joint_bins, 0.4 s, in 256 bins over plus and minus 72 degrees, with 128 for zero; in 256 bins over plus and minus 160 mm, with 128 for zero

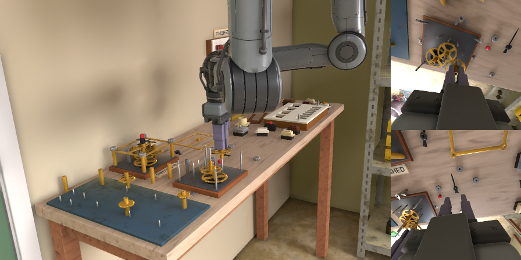R joints -11 2 -12 101 8 -90 3, 359 -188 89, 0 0 -100, 1 -100 0, 26. L joints -3 4 -51 96 4 -91 53, 272 -31 94, 0 0 -100, 11 -99 0, 10. Torso joints 652. Base. Camera -260 836 455, 55 -78 -30, -82 -56 -6

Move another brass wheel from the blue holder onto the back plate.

128 128 128 128 128 128 128 70 128 127 129 120 128 135 127 1 128 128 128 128
